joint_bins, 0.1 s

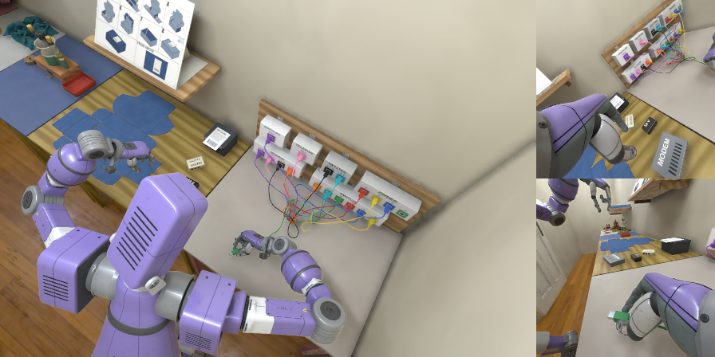R joints 102 84 -102 122 128 -38 -26, 327 -178 58, -43 45 -79, 72 70 1, 5, tips 15 32 123, 16 60 124, 7 45 64, -10 43 57. L joints 84 59 -22 122 82 -94 15, 459 220 264, 0 -1 -100, -82 57 0, 15, tips 15 -25 124, 15 -68 125, 6 -43 75, -10 -40 67. Torso joints 387. Base. Camera -29 -278 1251, 51 5 -86, 27 -96 10

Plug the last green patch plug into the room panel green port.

128 128 128 127 130 127 126 0 128 128 128 128 128 128 128 128 128 128 128 128 129 127 127 128 127 127 129 42 128 128 128 128 128 128 128 128 128 128 128 128 128 130 126 128
